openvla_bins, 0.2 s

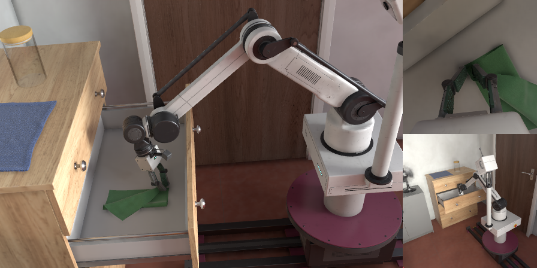R -134 184 1587, 36 80 48, -37 59 -72, 15. Base. Camera 1687, -7 -79 -61

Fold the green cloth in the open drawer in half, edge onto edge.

129 125 131 128 128 128 29 128 128 128
